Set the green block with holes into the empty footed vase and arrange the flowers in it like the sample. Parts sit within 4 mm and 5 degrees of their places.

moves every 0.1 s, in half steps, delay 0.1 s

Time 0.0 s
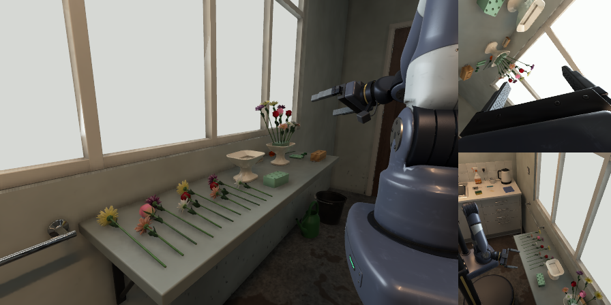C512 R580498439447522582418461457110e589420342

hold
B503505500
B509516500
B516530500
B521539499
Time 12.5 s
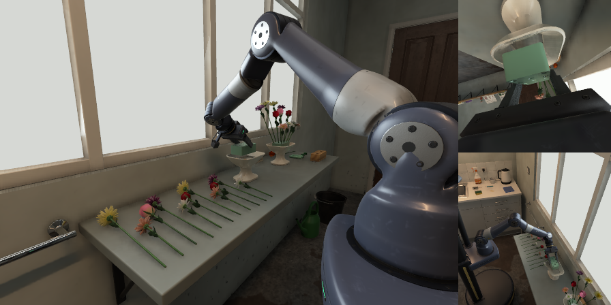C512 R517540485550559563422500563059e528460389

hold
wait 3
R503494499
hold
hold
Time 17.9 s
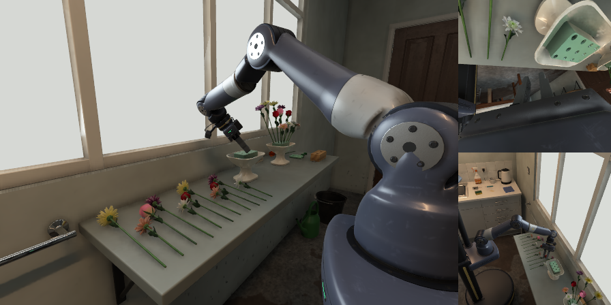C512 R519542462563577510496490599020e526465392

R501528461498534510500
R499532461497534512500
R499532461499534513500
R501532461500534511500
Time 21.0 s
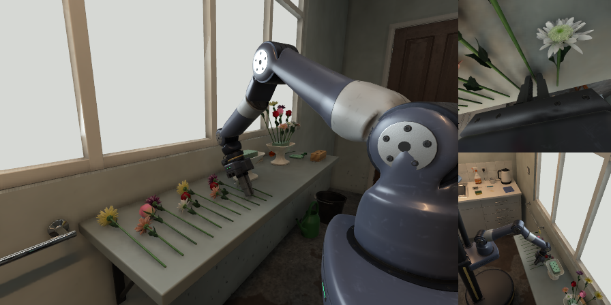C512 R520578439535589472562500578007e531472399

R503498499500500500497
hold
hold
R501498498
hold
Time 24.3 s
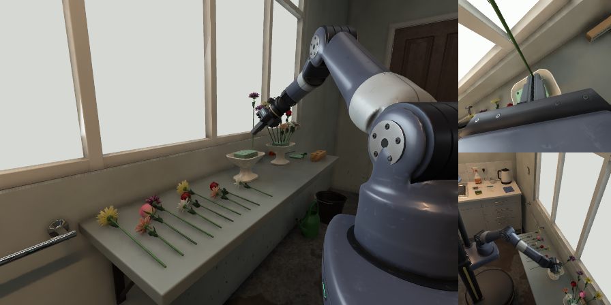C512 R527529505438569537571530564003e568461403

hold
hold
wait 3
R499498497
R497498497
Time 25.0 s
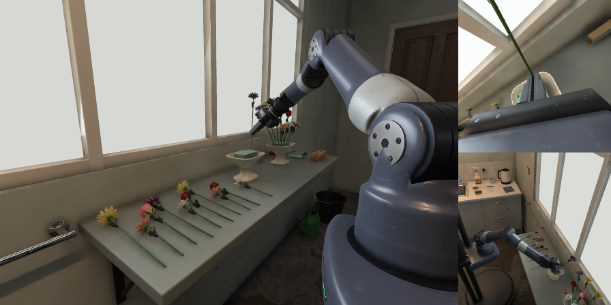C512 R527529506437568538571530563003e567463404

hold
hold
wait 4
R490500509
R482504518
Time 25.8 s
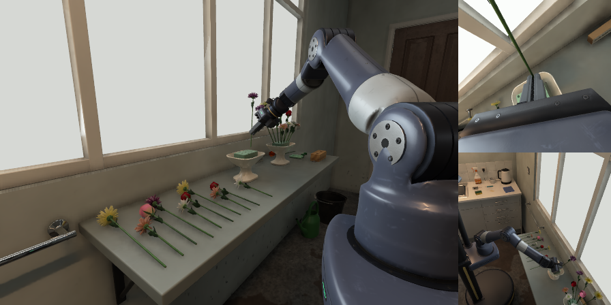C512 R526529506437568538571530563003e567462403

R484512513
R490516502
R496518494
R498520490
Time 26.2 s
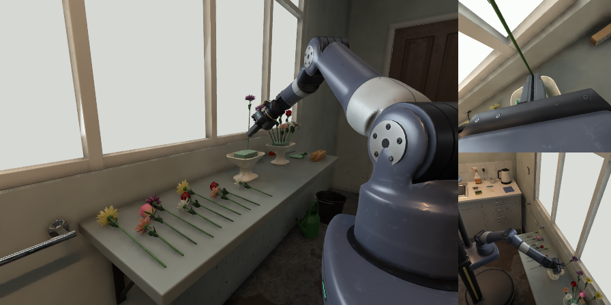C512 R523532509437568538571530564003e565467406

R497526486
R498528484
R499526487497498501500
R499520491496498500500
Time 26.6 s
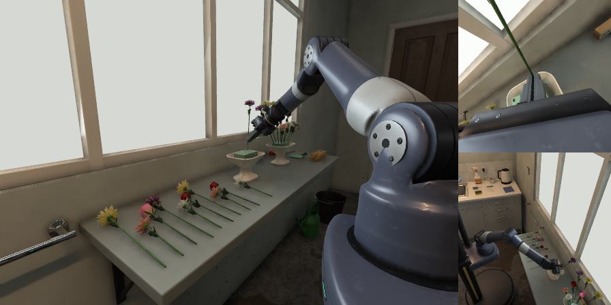C512 R522538506437568538571530564003e565466406

R500512496496500500500
hold
hold
hold
R501498498500500500517
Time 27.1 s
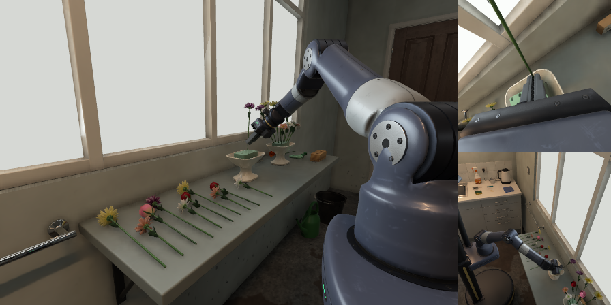C512 R522540506437569536571532563003e565468407

hold
hold
hold
hold
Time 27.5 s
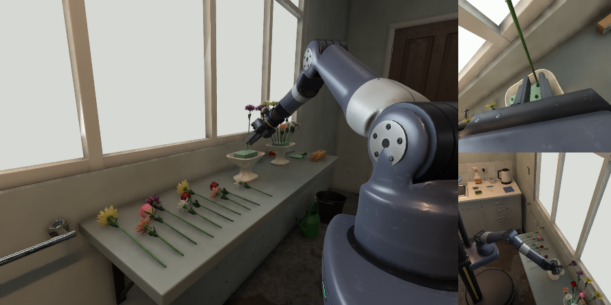C512 R522540506437569536571532563020e565468407

hold
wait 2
R515488485499498497500
R531478467495496491500
R533472442492494484500
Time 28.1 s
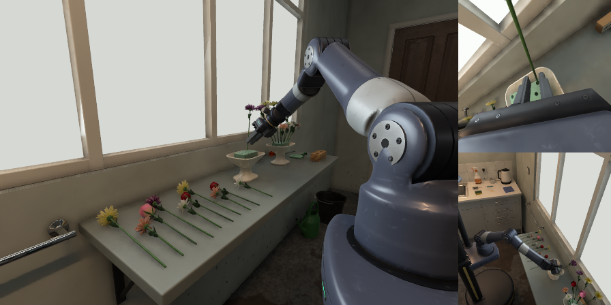C512 R525539504438570535571532563020e566467406

R519476421487492475500
R494488411484490470500
R471502408483490469500
R459510405481488468500
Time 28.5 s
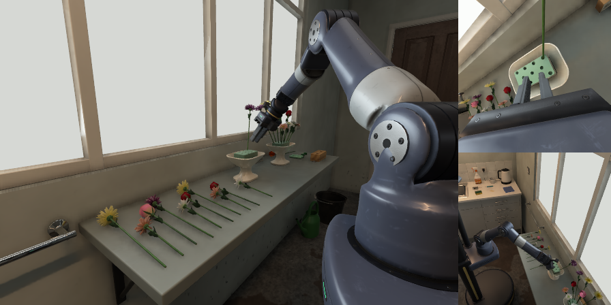C512 R526536487450583524572525565020e565455398

R456514406481488468500
R458518407481490466500
R460520408481490466500
R460522408481490468500
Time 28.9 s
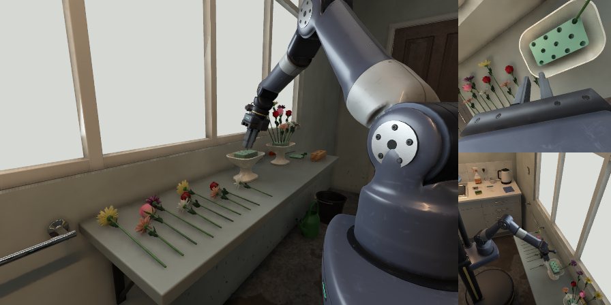C512 R517540467471595508572516568020e555448390

R461526410481490468500
R461530410481488468500
R460534408481488468500
R461538410483490469500
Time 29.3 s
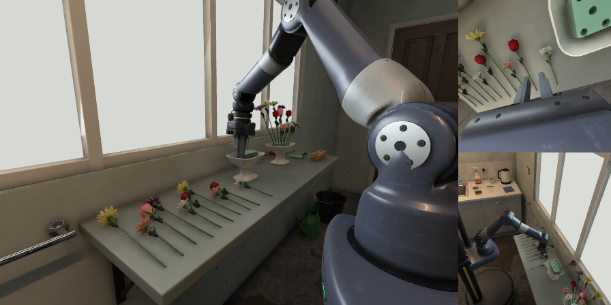C512 R508546447495600493569509572020e545447385

R461542410483490469500
R461544410481490468500
R462546413483490469500
R468542426485490474500
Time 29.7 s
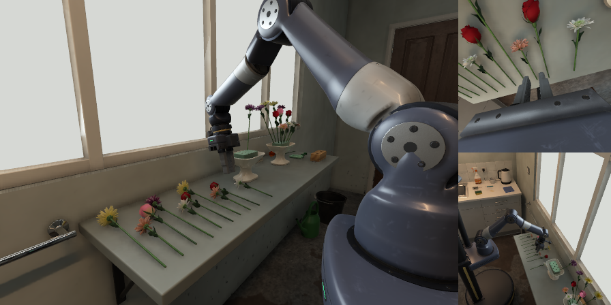C512 R500556428520596480565503576020e531452383

R474536437487492479500
R482526454489496485500
R488516471493498491500
R495506487497498497500
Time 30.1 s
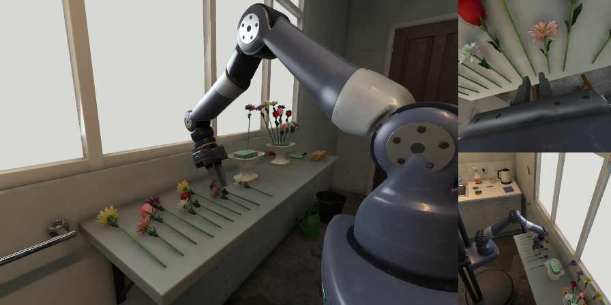C512 R494563416535590473561500579020e520460382

hold
R503498499500500500500
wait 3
R502498501
R504500502
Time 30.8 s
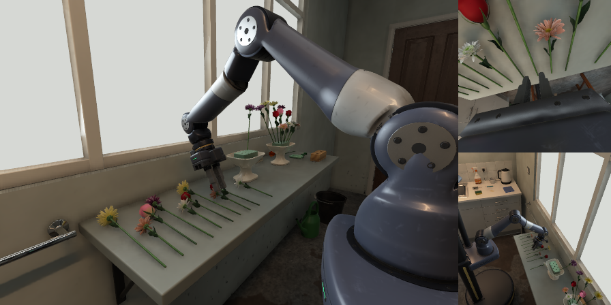C512 R494564415536589472561500579020e519461382

hold
hold
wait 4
R503512497
R507530494500502500500
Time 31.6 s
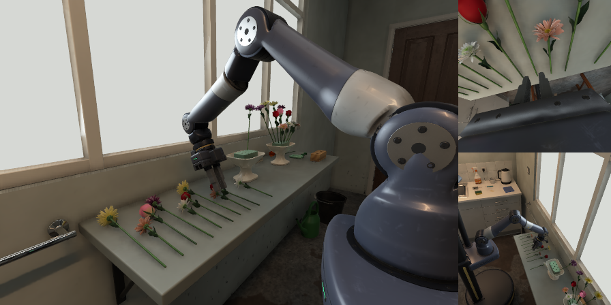C512 R494564415536589472561500579020e519461382

R509542493
R509544495
R507538494500502500500
R505530493500502500497
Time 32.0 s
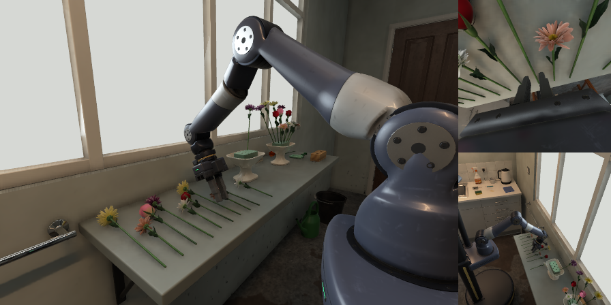C512 R495573414536589472562500579020e517465384

R504522495
R503516497
R503508497502500501497
R503502499
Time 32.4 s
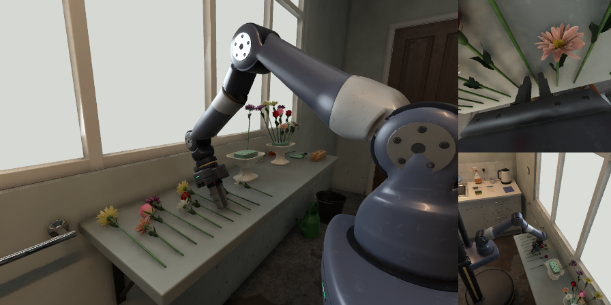C512 R496578413536589472562500578014e516467385

R502498501500500500497
hold
R501498498500500500497
hold
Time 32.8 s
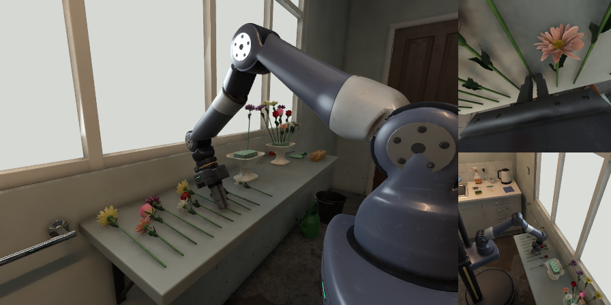C512 R496578413536589472562500578006e516468385

R501498498500500500497
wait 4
R503500499500500500507
hold
hold
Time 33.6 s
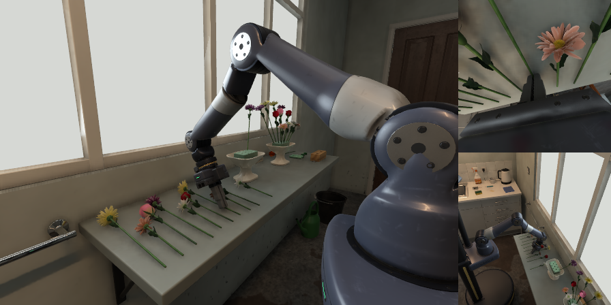C512 R496578413536589472562500578003e516467385

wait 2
R503478499503500508500
R506456500509500515500
R514434512515502521500
R522428526519502527500
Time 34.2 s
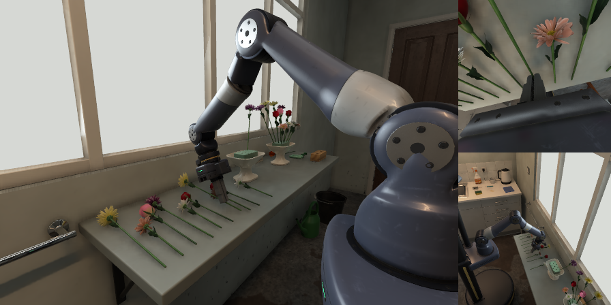C512 R497572414529593476562501578003e519461383

R534432549519502532500
R544444566519502532500
R552450580521502533500
R551454586522502531500
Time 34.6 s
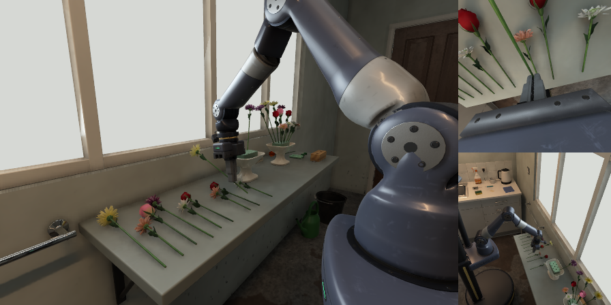C512 R505558426506599490563504578003e534446379

R547456586522502531500
R545454590521502533500
R544454592522504531500
R540454592520504530500
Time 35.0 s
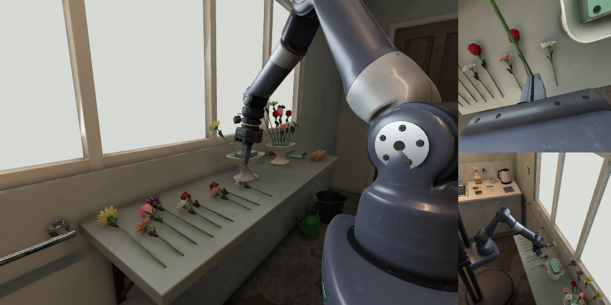C512 R515548445482598506563507577003e549440379

R535454594520502530500
R532454595520502530500
R527454598520502530500
R523452601520502530500
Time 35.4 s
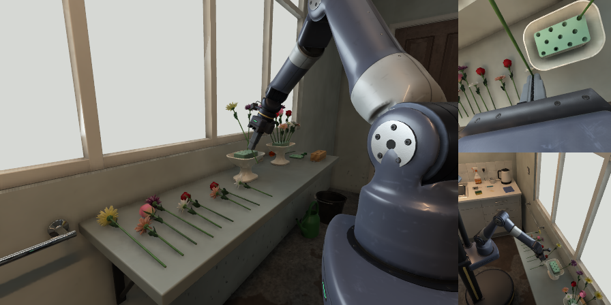C512 R523538467461590521563509577003e559441383

R518456598520502530500
R510458597520502530500
R490472587518502525500
R471486570514502519500
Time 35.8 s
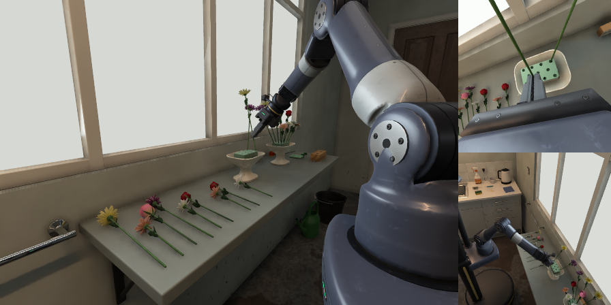C512 R526529489443575534561512578003e565448392

R466496546510502513500
R473498523
R484498508501502503500
hold
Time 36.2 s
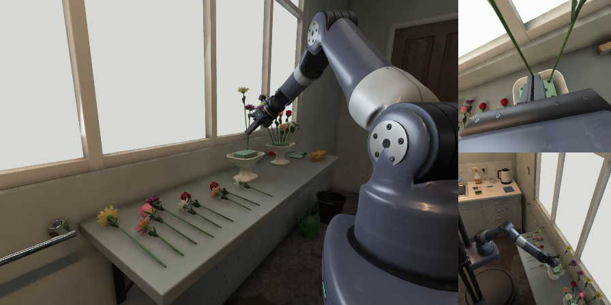C512 R520528498438568538561512578003e564455398

hold
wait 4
R500498496
hold
hold
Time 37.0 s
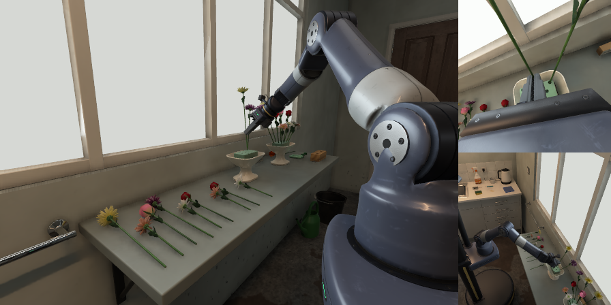C512 R519528498438568538562513578003e564455398

hold
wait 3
R489504506
R479508513502498501500
R482514512
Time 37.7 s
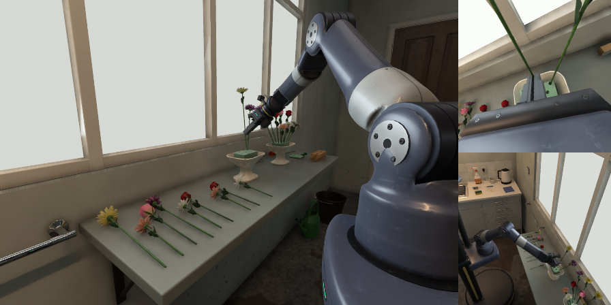C512 R518528499437568538561513578003e563456398

R492516503
R497520497
R499522493
R501524492
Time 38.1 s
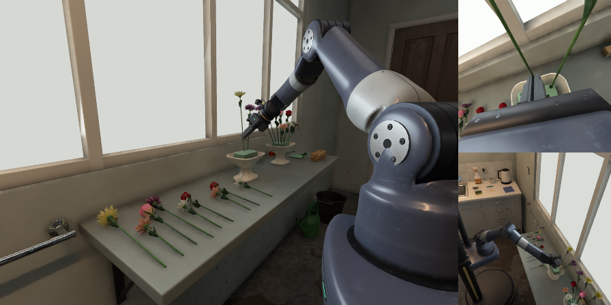C512 R516533500437568538561512578003e562459401

R504528491
R503528493498500499500
R502520496494500498500
R500512496
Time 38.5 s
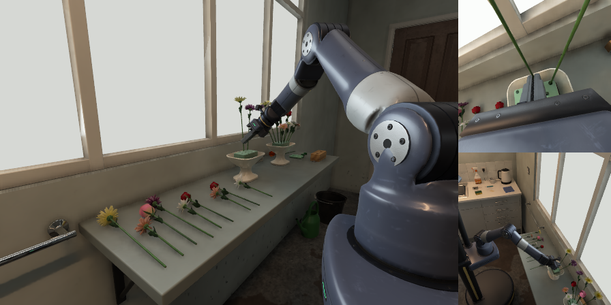C512 R516539499437568538561513578003e562460402

R499502497
hold
hold
R501498498500500500517
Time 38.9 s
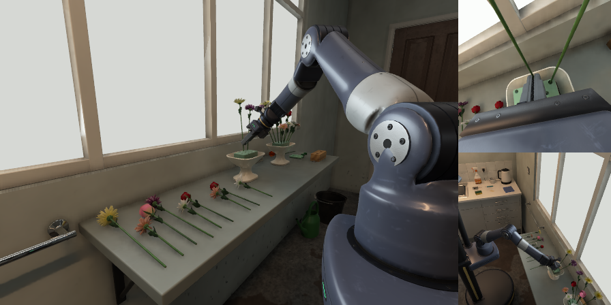C512 R516540499438569537561514578003e562461402

hold
hold
hold
hold
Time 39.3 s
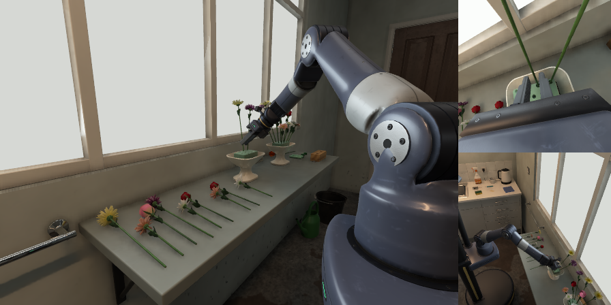C512 R516540499438569536561514578020e562461402

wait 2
R517488485499500497500
R533478468497500492500
R533476442491500485500
R516486418486498481500
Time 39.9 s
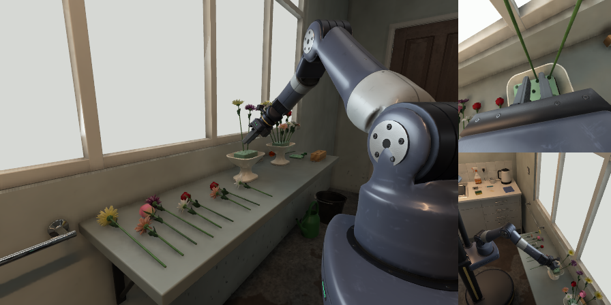C512 R520538496440571536561513578020e563457400

R486502408487498479500
R460516403486498477500
R447522402485498479500
R446522404487498479500
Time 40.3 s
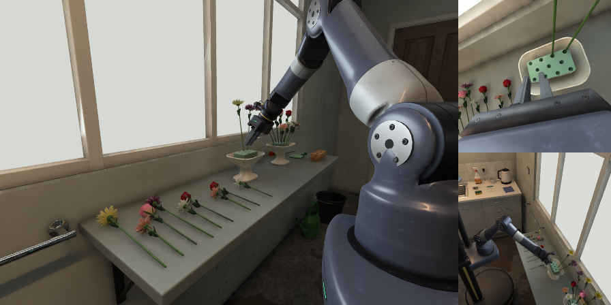C512 R518538477451583527562511577020e559446389

R447522402487498479500
R449522403485498479500
R449522403485498479500
R449522403485498479500
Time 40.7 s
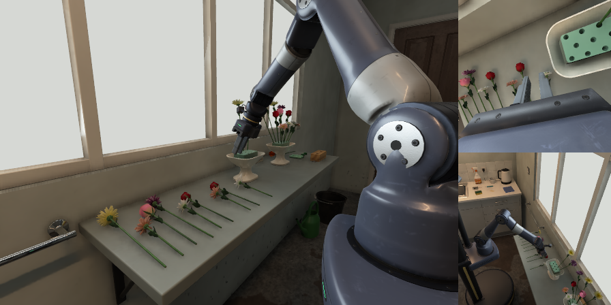C512 R506543456465592518563509577020e551441381

R449520403487498479500
R449520403487498479500
R449520403485498479500
R449522403485498479500
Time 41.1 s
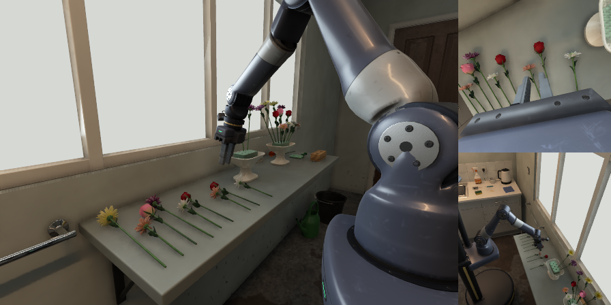C512 R495548435480598508564507577020e542439374

R448522405487498479500
R450520406487498479500
R449518403485498479500
R448518405486500481500
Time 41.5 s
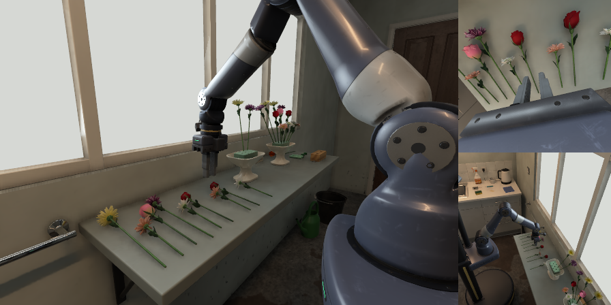C512 R483553414496600498564504577020e531441368

R450518406486500481500
R451520404485498479500
R450518406487498479500
R448518405486498481500
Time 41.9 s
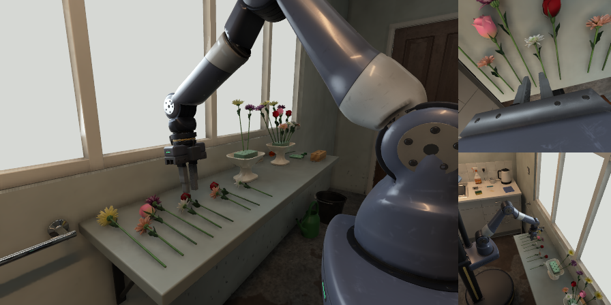C512 R472558392512598487563502577020e518446363

R449518403484498481500
R450518406485498479500
R454516416488500482500
R464512431490500487500
